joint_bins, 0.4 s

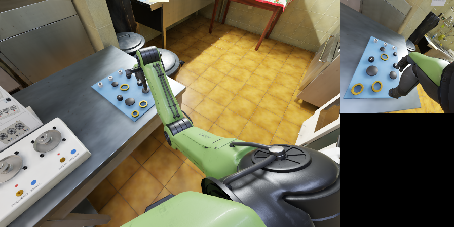R joints 40 -1 86 -89 -1, 661 -144 175, -1 0 -100, 100 3 -1, 66, tips 15 8 124, 23 88 125, 7 88 125, -10 40 66. Torso joints 807. Base. Head -26 54. Camera 115 -33 672, 52 -25 -81, -44 -90 0

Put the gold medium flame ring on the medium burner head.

110 123 95 179 121 172 128 121 128 129 130 128 128 130 129 128 128 129 128 128 128 128 128 128
